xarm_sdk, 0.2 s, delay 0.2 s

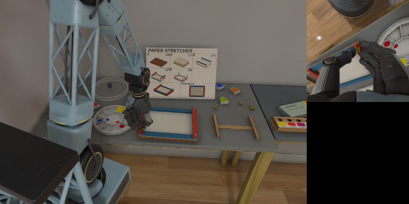R 470 -13 85, 0 0 -100, 25 97 0, 10, tips 0 -18 176, 30 16 178, 0 16 178, -30 16 178. Base. Camera -247 -398 864, 72 32 -62, 40 -92 0
arm.set_servo_cartesian([469.8, -12.9, 84.9, -180.0, 0.1, 165.7])
arm.set_gripper_position(58)
arm.move_thumb(0.0, -17.9, 176.3)
arm.move_index(30.3, 16.2, 178.0)
arm.move_middle(0.0, 15.9, 177.7)
arm.move_ring(-30.3, 16.3, 178.2)
base.move(0.0, 0.0, 0.0)

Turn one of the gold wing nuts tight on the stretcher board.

arm.set_servo_cartesian([470.4, -12.4, 67.3, -180.0, 0.1, 153.5])
arm.move_thumb(0.0, -17.8, 176.4)
arm.move_index(30.3, 16.3, 178.2)
arm.move_middle(0.0, 16.0, 177.7)
arm.move_ring(-30.3, 16.5, 177.9)
base.move(0.1, 0.0, 0.0)
